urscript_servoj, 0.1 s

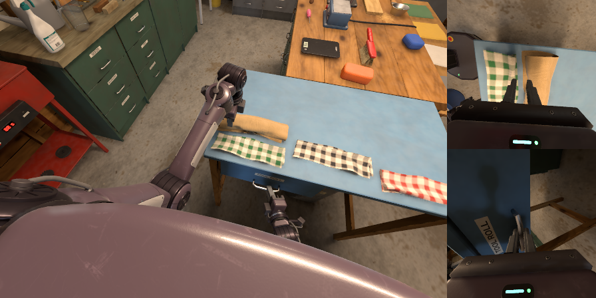R joints -22 18 -31 85 13 8 -71, 414 -101 755, 87 31 -39, -41 0 -91, 10. L joints 26 -6 -11 85 -2 -108 -75, 569 112 968, 7 0 -100, 100 0 7, 20. Torso joints 821. Base. Camera 120 18 1517, 50 14 -86, 27 -96 0
servoj([-0.3866, 0.3120, -0.5334, 1.4882, 0.2280, 0.1427, -1.2424]) # right
rq_move(233) # right
servoj([0.4567, -0.0984, -0.1995, 1.4845, -0.0410, -1.8816, -1.3133]) # left
rq_move(208) # left
set_torso([0.821])
set_base([0.000, 0.000, 0.0000])

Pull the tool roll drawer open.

servoj([-0.3939, 0.3138, -0.5343, 1.4911, 0.2327, 0.1542, -1.2429]) # right
rq_move(255) # right
servoj([0.4547, -0.0980, -0.2000, 1.4869, -0.0411, -1.8815, -1.3130]) # left
set_base([0.000, 0.000, 0.0001])
